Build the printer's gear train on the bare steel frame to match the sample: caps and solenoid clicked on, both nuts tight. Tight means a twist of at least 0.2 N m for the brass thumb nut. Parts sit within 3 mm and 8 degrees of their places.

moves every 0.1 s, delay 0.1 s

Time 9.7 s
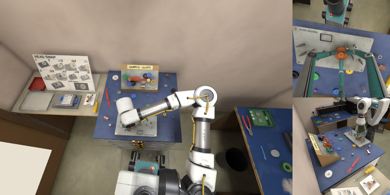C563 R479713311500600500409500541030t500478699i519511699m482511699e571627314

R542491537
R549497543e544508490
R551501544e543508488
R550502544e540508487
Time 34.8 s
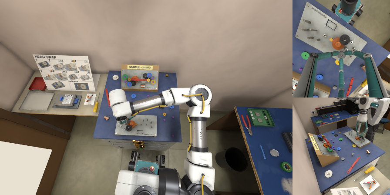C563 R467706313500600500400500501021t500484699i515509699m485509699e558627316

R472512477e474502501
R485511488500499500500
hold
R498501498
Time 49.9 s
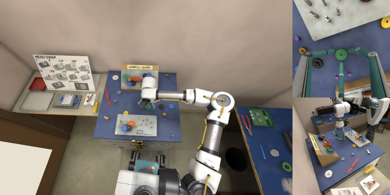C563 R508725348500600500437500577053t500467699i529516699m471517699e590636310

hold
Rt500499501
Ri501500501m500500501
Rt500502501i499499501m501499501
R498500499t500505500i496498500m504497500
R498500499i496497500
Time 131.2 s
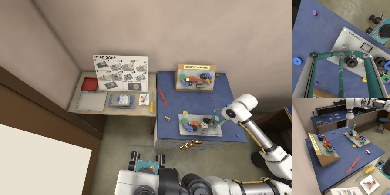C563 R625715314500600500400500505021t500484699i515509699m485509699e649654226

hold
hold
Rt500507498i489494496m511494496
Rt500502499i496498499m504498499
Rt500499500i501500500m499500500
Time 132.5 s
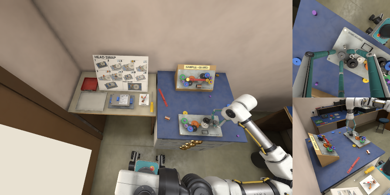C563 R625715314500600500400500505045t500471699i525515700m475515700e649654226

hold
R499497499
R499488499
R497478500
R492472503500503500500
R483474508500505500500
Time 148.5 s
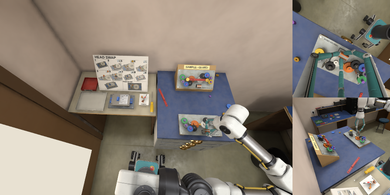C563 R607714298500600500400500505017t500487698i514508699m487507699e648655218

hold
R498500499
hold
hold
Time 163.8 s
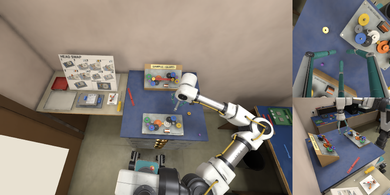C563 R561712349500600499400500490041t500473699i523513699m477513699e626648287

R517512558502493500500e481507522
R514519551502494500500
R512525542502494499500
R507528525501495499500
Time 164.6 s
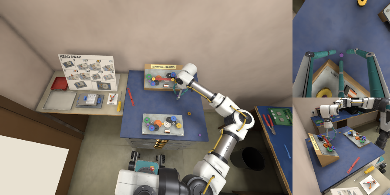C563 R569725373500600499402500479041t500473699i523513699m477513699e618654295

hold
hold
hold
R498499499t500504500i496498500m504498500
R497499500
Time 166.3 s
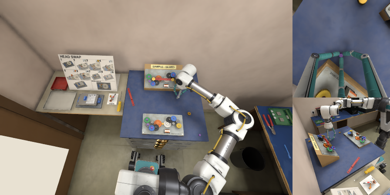C563 R568725373500600500402500479011t500487699i510506700m490506700e618654295

Rt500507497i490494495m511493495
Rt500511496i487492494m514493494
Ri487493495
R498497498
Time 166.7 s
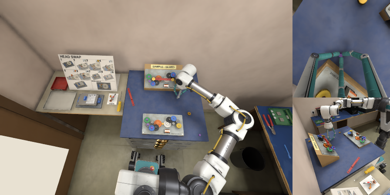C563 R568725373500600500402500479009t500488698i508505699m491506699e618654295

R497486495m512492495
R496474488
R491468472500501500500e513484486
R486470454
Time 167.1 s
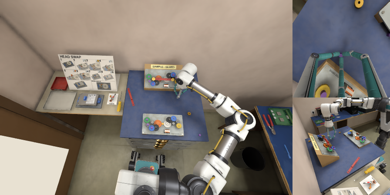C563 R567719369500600500402500479008t500488698i508505699m491506699e620651293

R482477442500502500500
R480482437
R480485436499502500500
R480486435e517493478
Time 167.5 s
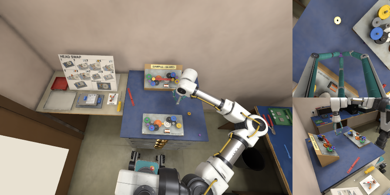C563 R561712348500600501402500481008t500488698i508505699m491506699e627648285

R479487435499502500500e515491479
R480490437
R483497447
R487503461499501500500
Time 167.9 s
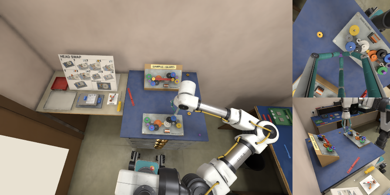C563 R555709327500600501402501482008t500488698i508505699m491506699e632645279

R492505478
hold
hold
R498499499499500501500
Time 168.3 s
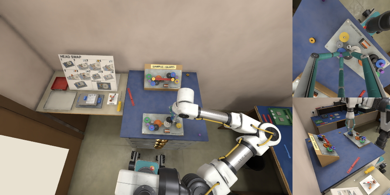C563 R553710322500600501401501483008t500488698i508505699m491506699e632646278

hold
Rm512491495
hold
hold
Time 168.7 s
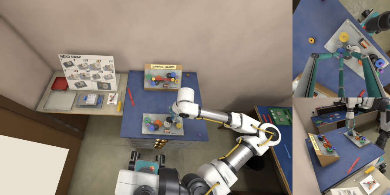C563 R552710322499600500401500483008t500488698i508505699m491505699e632646278

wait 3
R498500497
R498500496
R498501496
R499501498
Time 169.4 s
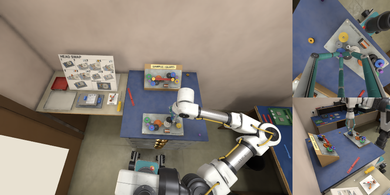C563 R552711321500600500401500483008t500488698i508505699m491505699e633646278

R499502499
R499503500
R499503499
R499503499
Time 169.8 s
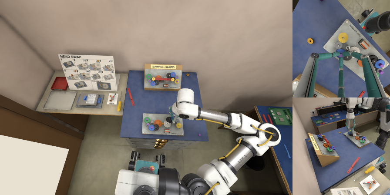C563 R552712321499600500401499483008t500488698i508505699m491505699e633647278

R499503499
hold
R498501499
hold
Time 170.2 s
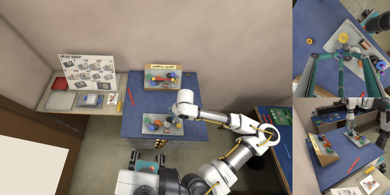C563 R552713321499600500401499483008t500488698i508505699m490505699e633647277

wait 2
Rt500505499i494496498m507496498
R499499499t500501500i500500501m501500500
Rt500499500i501501500m499500500
Rt500499500i501501500m499501500
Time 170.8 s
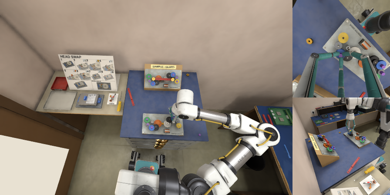C563 R552713321499600500401499483011t500486699i509505700m489506700e633647278

Rt500498499i502501499m498501499
hold
Rt500499500
Ri503502500m498501500
R499496500500499500500t500500501m499501501
R498491501499496502500t500500501i503501501m499501501
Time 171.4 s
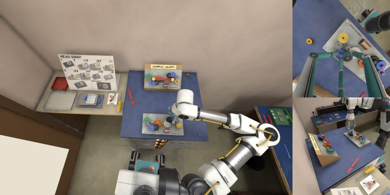C563 R552713321499600500401499483017t500484699i512507699m487507699e633647278

R497488503498492505500
R495489506496488509500t500499500
R494493509496485511500
R493495511496484513500
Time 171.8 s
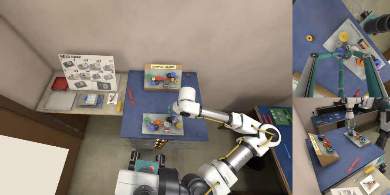C563 R551710322493600496404492473019t500484699i514508700m486508700e634648277

R493497511497484513500
R493497510497484513500e503508497
R493498510498484513500e501508499
R492498511498484514500e501509500
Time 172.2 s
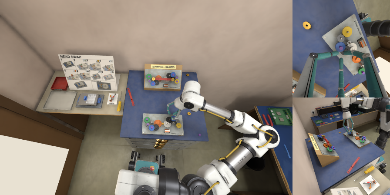C563 R548709325478597489414476456020t500483699i514508700m486508700e634650276

R492499511499484514500e500510501
R492500511500484515500e500512501
R492500511500485515500e499511502
R492500510501485515500
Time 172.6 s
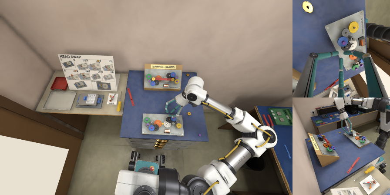C563 R545708329464592482430461440020t500483699i514508700m486508700e633653277

R492500510501485515500
R492500510502486515500
R492500511502486516500
R492500511503487516500
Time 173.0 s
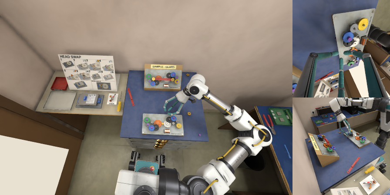C563 R541708333452584476450451429020t500483699i514508700m486508700e632658279

R492501510503487516500
R492501510504487516500
R492501511504488517500
R492501511504488517500
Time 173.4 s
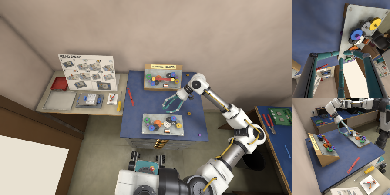C563 R538708336441574470473446420020t500483699i514508700m486508700e630663281

R492501510505489517500e492515508
R492501510505489517500e492515507
R491502510506490518500e491516508
R491502510506490518500
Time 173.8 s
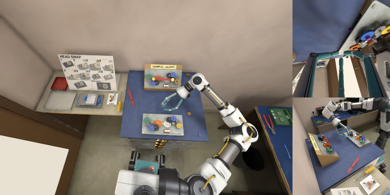C563 R535708340431563464496447415020t500483699i514508700m486508700e627669285

R491503510507491518500
R491502510507491518500
R492503509507492518500
R491503510507493518500
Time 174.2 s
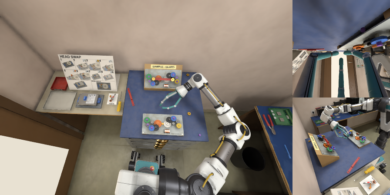C563 R532708343423549460517456412020t500483699i514508700m486508700e622676288

R492505509507493518500
R491506509508494519500e483520510
R493509507507495516500e484521507
R495514504505497511500e486523503
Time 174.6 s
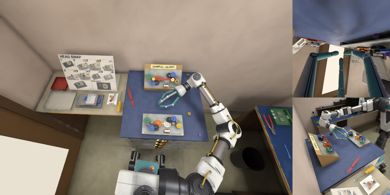C563 R529710347417535457533470411020t500483699i514508700m486508700e617683291

R497513501503498506500e489521501
R498508499501499503500
hold
hold
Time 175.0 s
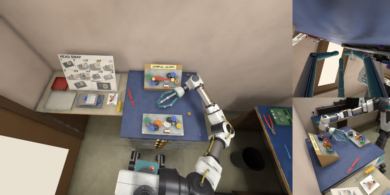C563 R528713348415529456538475411020t500483699i514508700m486508700e614689291

R499499499
hold
R500498499499501499500t500494500i505503500m495503500
R502496497497501497500t500489500i510506500m490506500
R505494496495501495500t500485500i514508500m486508500
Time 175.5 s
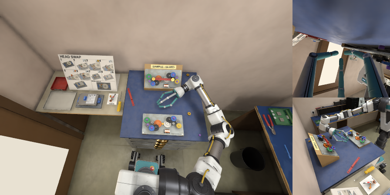C563 R528713347415529456537474411030t500478699i519511700m481510700e615688290

R506494495493501494500t500484500i515509500m485509500
R506494494492501494500t500483500i515509500m485509500
R507494493491501493500t500483500i515509500m485509500
R508493493491502492500t500483500i515509500m484509500
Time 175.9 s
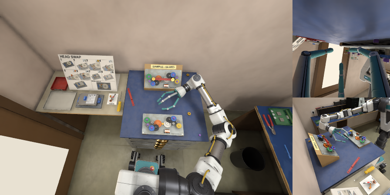C563 R531711346417531455533463413074t500456699i538522700m463522700e616686290

R508494493490502492500t500484500i515509500m485509500
R509494493489502491500
R509495493489502491500
R510495492489502490500
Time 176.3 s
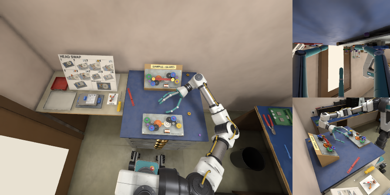C563 R535710343419534453526449418107t500440699i552530700m448530700e619683289

R510496491489502490500
R511496491488503490500
R511496492488503489500e505488499
R511496492488503489500e505487499
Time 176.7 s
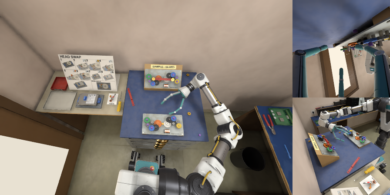C563 R539709341421537450516435426107t500440699i552530700m448530700e621680288

R510497492488503489500
R510498491488503489500
R511498492488503489500
R511499491488503489500
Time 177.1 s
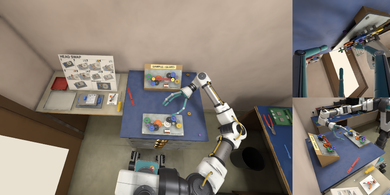C563 R543709338425540448504423436107t500440699i552530700m448530700e623676287

R511499492489503489500
R510500492489503489500
R510500492489503489500
R510501492490503489500
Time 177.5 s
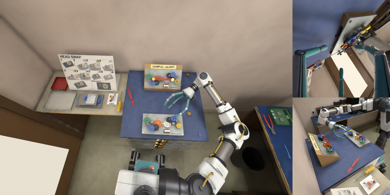C563 R548709335428542445491415448107t500440699i552530700m448530700e624674286

R509501492491503489500
R509501493491503490500
R508502493491503490500
R508502494492503491500e502493500
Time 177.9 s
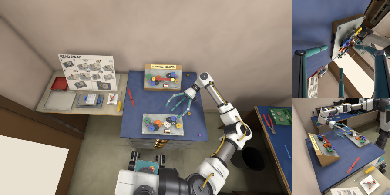C563 R552710333431544443478412458107t500440699i552530700m448530700e625672286

R507502494493503492500
R506502494494502493500
R505503494494502493500
R503503496495501494500
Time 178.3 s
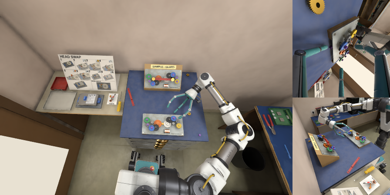C563 R554712331433546441469411467107t500440699i552530700m448530700e626670285

R502501497
hold
R499499499500500500500
hold
hold
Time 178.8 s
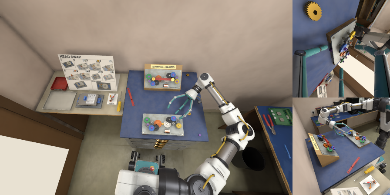C563 R555712330434546440466411469107t500440699i552530700m448530700e626670285

R502499501496500504500
R505499503493500509500
R507500505490500511500
R506501505490500511500e485508514
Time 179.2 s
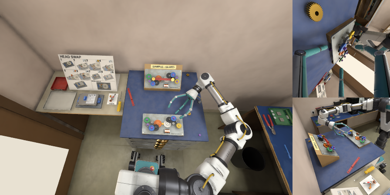C563 R557712331431536437473407475108t500440699i552530700m448530700e624673287

R503500504492500509500e486498515
R501500501494500507500e489489514
R496500497
R492500492
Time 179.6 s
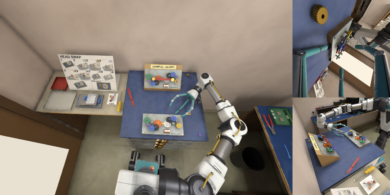C563 R557712332428524435482403483108t500440699i552530700m448530700e620671291

R487499488
R485499486
R485499486
R485499486e506499494
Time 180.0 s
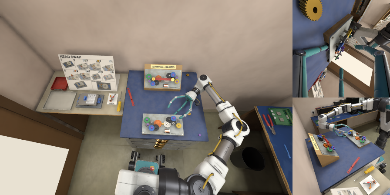C563 R553712328428524435482403483108t500440699i552530700m448530700e623671288

R484499486e506498494
R484498486
R488499491
R492499497
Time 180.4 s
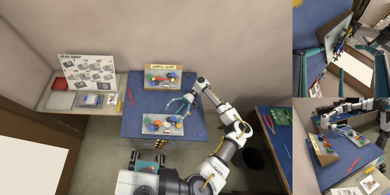C563 R548712324428524435482403483108t500440699i552530700m448530700e625670286

R493499503
R490499507
R488498509
R487499511
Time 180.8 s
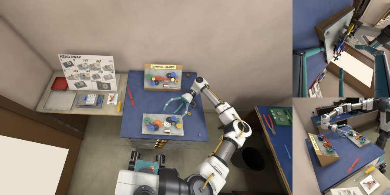C563 R545712326428524435482403483108t500440699i552530700m448530700e623671288

R486499511
R486499511
R485499511
R486499511
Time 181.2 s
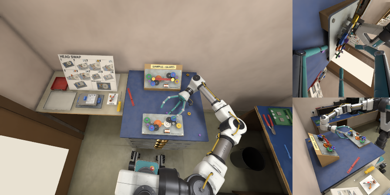C563 R541712330428524435482403484108t500440699i552530700m448530700e619671292

R486499510e486499513
R488498509
R493497504
R498495499501501499500
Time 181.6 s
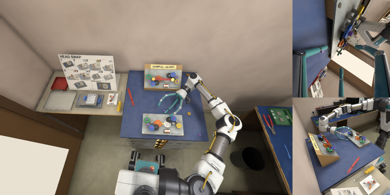C563 R537712334428524435482403483108t500440699i552530700m448530700e615671296

R499488494504501495500
R497481491508500491500
R496483492508500492500
hold
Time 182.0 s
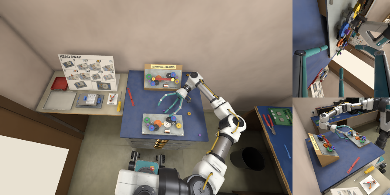C563 R537708332430534437475406477108t500440699i552530700m448530700e619666293

hold
hold
hold
hold
hold
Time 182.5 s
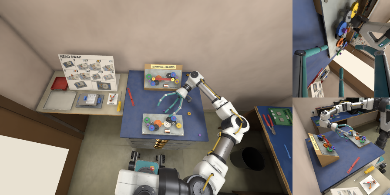C563 R537707332430535438474406476108t500440699i552530700m448530700e620665293

R499493499500501497500t500506500i496498500m504497500
R498489499499502493500t500511500i491495500m509494500
R498489500499503488500t500512500i491494500m510494500
R498495502499505484500t500512500i490494500m510494500e502481499
R498500503500506481500t500512500i490494500m510494500e501479500
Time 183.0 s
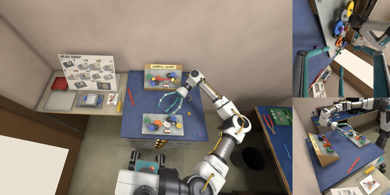C563 R537705332432541439465409478086t500452699i544525700m457525700e621661292

R498502502500508480500t500512500i490494500m511494500
R498503501500508480500t500512500i489494500m511494500
R498503501500509480500t500512500i489494500m511494500
R498504501501509480500t500512500i489494500m511494500
